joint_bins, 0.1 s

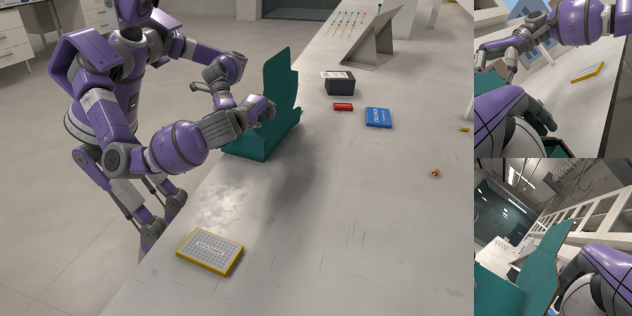R joints 74 33 -13 81 109 -77 -55, 575 -136 1071, 16 67 -72, 18 70 69, 12, tips 15 34 124, 21 60 125, 4 61 125, -12 61 122. L joints 89 36 -73 129 34 -55 43, 441 -74 971, 24 -31 -92, -56 73 -39, 63, tips 15 -6 124, 21 -84 125, 4 -86 125, -12 -95 122. Torso joints 411. Base. Camera 807 -912 1479, -31 78 -55, 94 35 -2

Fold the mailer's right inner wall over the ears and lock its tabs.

128 128 128 128 128 128 128 34 128 128 128 128 128 128 128 128 128 128 128 128 129 129 128 128 130 129 127 165 128 129 128 128 128 128 128 128 128 128 127 128 128 128 128 128
